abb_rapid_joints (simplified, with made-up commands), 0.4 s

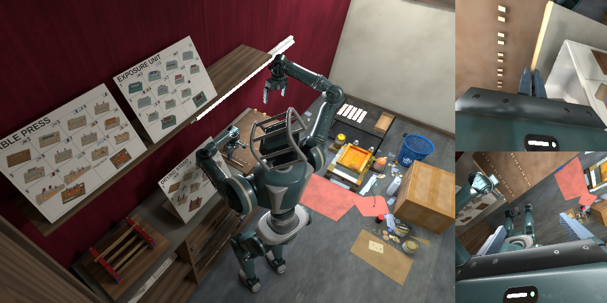R joints 162 35 -129 83 -38 109 -143, 372 -238 498, 0 0 -100, 0 -100 0, 110. L joints 84 2 -98 70 -94 91 -91, 470 -10 54, -6 18 -98, -34 92 19, 5. Torso joints 422. Base. Camera -525 638 1430, 57 -36 -74, -55 -84 -1
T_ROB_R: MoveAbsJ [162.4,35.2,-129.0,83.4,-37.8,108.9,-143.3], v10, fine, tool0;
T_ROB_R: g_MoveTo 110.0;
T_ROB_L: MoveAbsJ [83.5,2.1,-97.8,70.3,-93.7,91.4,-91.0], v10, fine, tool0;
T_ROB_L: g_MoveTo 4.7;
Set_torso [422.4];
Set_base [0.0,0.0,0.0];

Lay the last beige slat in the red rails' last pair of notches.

T_ROB_L: MoveAbsJ [90.0,2.8,-92.2,83.4,-87.8,97.8,-71.3], v300, fine, tool0;
T_ROB_L: g_MoveTo 0.0;
